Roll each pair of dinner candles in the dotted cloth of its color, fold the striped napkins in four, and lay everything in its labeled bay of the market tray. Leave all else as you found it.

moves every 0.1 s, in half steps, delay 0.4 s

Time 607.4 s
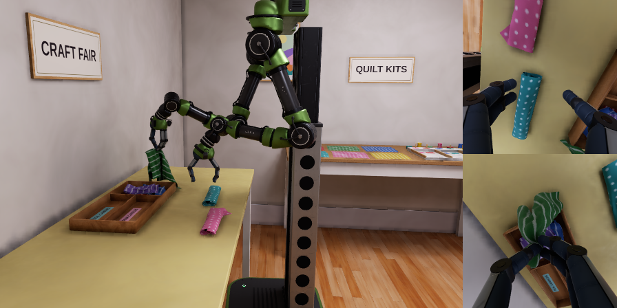C511 R408577703493600499589506455000t500495646i512506647m488506647e503552727 L470601645500600500400500493073t500546646i512456646m488456646e569550616

R429498460502476502500
R431498460502476502500
R435500463500478502500
R444500466500482502500
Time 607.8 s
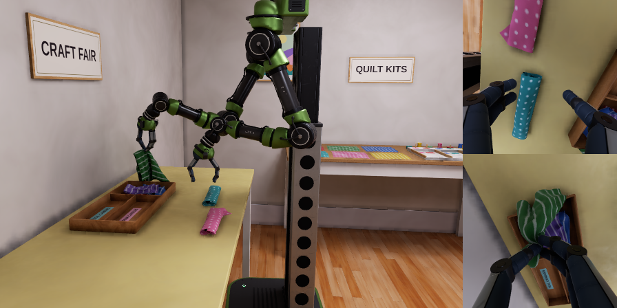C511 R396577695494600500595506469000t500495646i512505647m488506647e493546722 L470601645500600500400500493073t500546646i512456646m488456646e569550616

R459498477500486502500
R474498485500490502500
R487498491
hold
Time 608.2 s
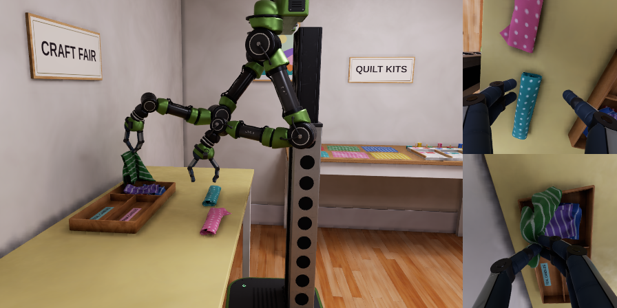C511 R383578688493600501598507483000t500495646i512505647m488506647e483539718 L470601645500600500400500493073t500546646i512456646m488456646e569550616

hold
hold
hold
hold
